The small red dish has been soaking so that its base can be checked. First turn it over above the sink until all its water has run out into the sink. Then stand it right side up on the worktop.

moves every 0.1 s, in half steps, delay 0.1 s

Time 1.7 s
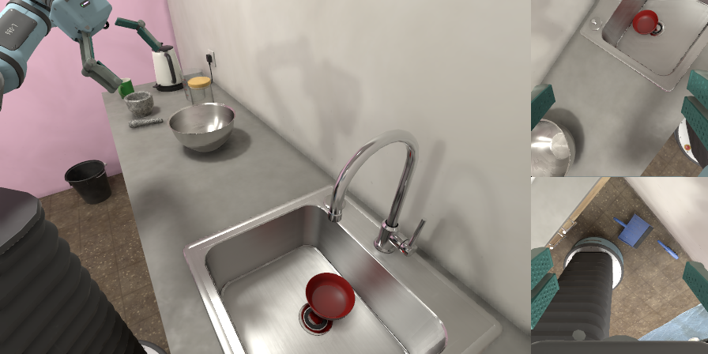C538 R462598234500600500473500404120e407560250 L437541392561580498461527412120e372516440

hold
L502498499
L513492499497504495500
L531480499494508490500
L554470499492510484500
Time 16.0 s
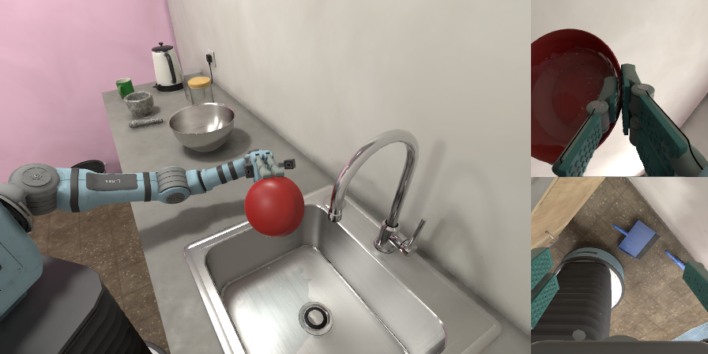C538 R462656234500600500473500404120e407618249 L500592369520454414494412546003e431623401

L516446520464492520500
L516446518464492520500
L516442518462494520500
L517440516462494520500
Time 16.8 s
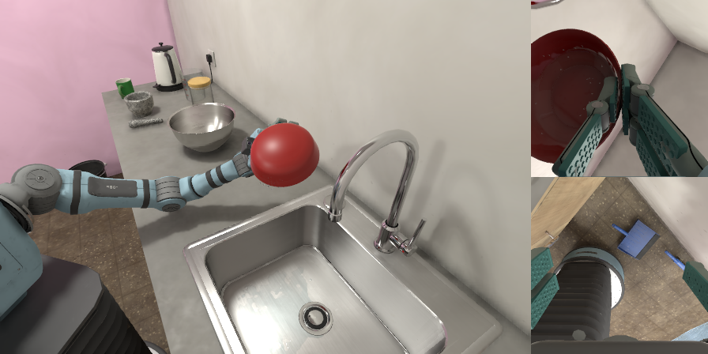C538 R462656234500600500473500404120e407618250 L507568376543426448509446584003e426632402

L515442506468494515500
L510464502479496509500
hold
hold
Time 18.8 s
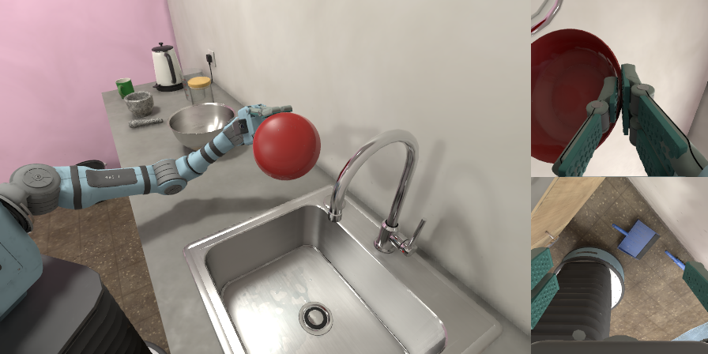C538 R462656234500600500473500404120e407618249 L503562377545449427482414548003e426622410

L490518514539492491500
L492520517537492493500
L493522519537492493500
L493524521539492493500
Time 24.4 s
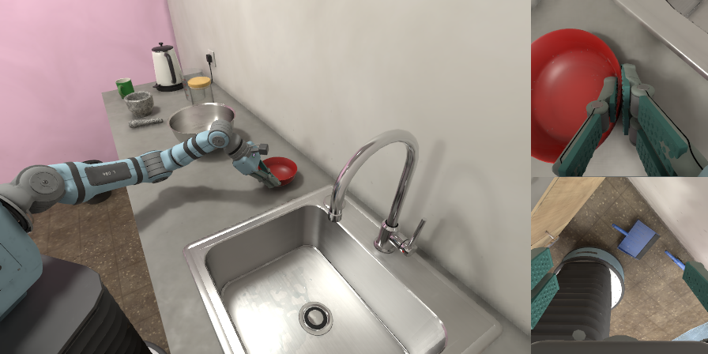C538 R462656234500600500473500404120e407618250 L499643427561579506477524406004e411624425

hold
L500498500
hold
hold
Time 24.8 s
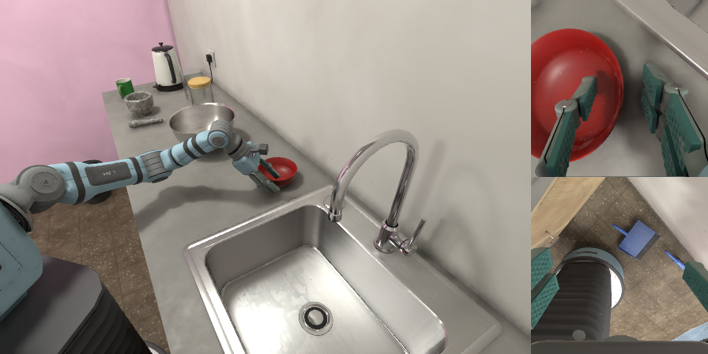C538 R462656234500600500473500404120e407618250 L499643427561579506477524406046e410624426

L498498500
L490482498
L483462496
L475440494
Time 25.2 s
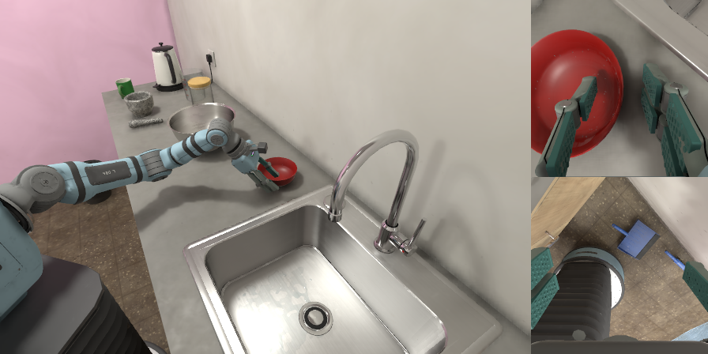C538 R462656234500600500473500404120e407618250 L498640427561579506477524406046e410623426

L469424492500500500540
L469416492500500500540
L473416491500500500540
L479426495500500500540
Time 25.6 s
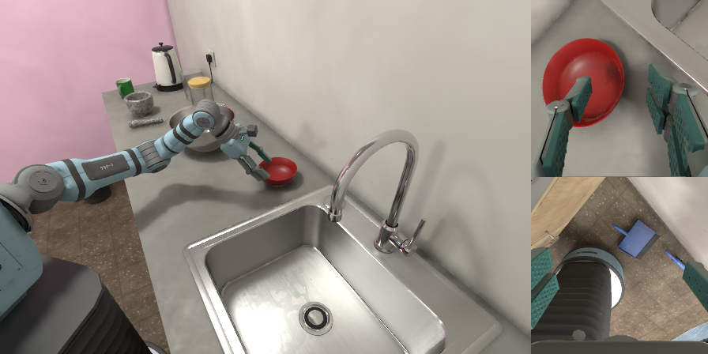C538 R462656234500600500473500404120e407618250 L492625425561579506478524406065e410617429

L484438496500500500540
L490464498500500500526
hold
hold
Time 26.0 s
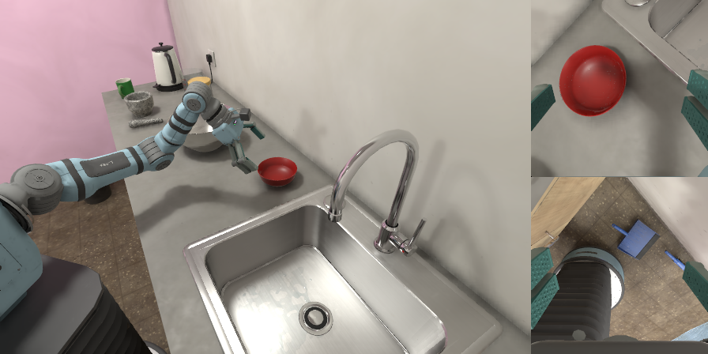C538 R462656234500600500473500404120e407618250 L489614424561579506477524406120e414613427

hold
hold
hold
hold
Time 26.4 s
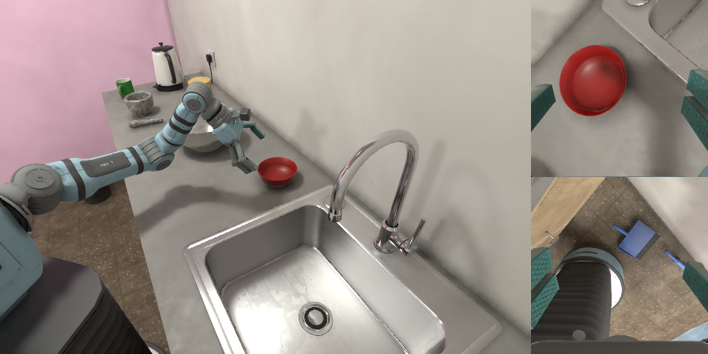C538 R462656234500600500473500404120e407618250 L489615424561579506478524406120e414613427

hold
hold
hold
hold
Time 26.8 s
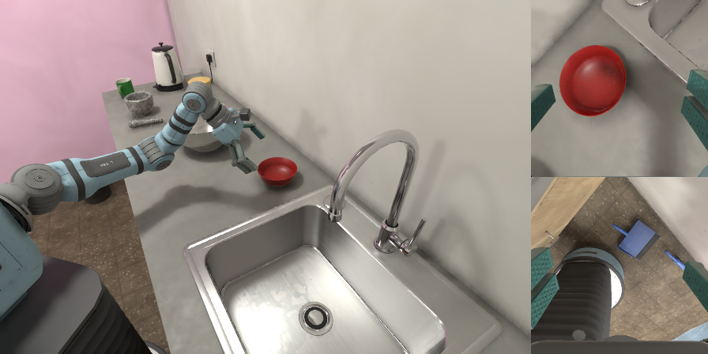C538 R462656234500600500473500404120e407618250 L489615424561579506478524406120e414613427

hold
hold
hold
hold
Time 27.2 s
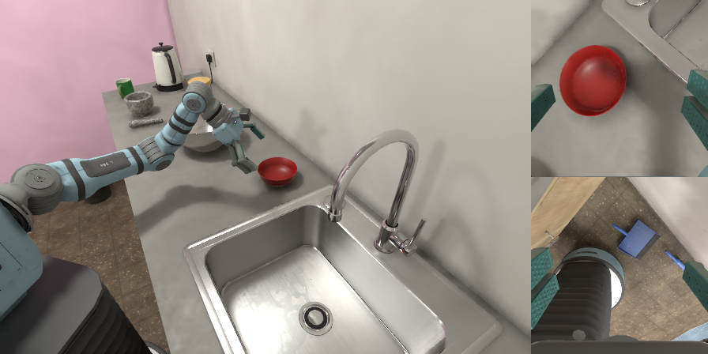C538 R462656234500600500473500404120e407618250 L489615424561579506478524406120e414613427

hold
hold
hold
hold
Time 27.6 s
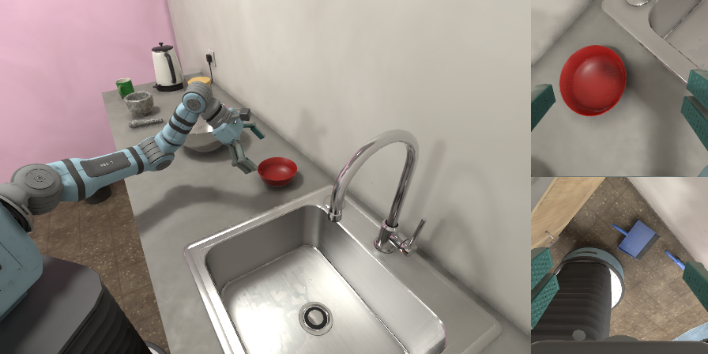C538 R462656234500600500473500404120e407618250 L489615424561579506478524406120e414613427

done
